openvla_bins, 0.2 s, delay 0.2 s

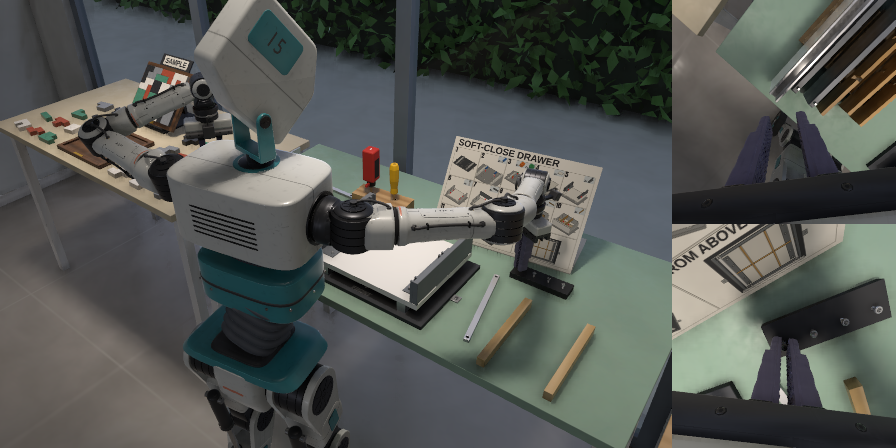R 505 110 1596, 4 83 55, 35 51 -79, 8. L -354 -158 1720, 3 83 55, 98 -14 15, 32. Base. Camera 1027, -4 -83 -56

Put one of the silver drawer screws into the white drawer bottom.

111 108 115 127 103 111 0 128 128 128 128 128 128 63 128 128 128
